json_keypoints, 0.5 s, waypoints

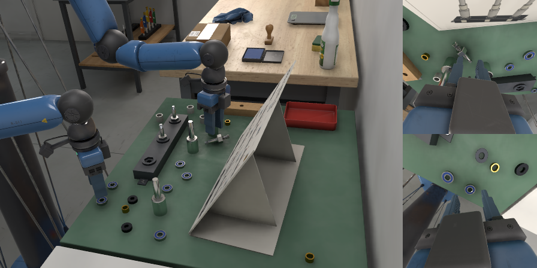R 277 -152 56, 0 1 -100, 65 -76 -1, 50. L 510 137 69, -5 2 -100, -39 -92 0, 30. Base. Camera 743 -810 669, -23 81 -54, 97 24 -7
{"right": {"points": [276.9, -153.2, 175.7, 254.2, -125.9, 55.9, 299.4, -178.8, 55.6]}, "left": {"points": [516.0, 134.9, 188.5, 500.3, 113.8, 68.8, 519.8, 159.9, 68.6]}, "base": [0.0, 0.0, 0.000]}

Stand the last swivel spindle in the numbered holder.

{"right": {"points": [276.9, -153.1, 175.7, 254.2, -125.8, 55.9, 299.4, -178.7, 55.6]}, "left": {"points": [511.9, 152.1, 183.6, 475.6, 125.0, 63.6, 545.8, 181.3, 63.5]}, "base": [-0.1, 0.0, 0.000]}
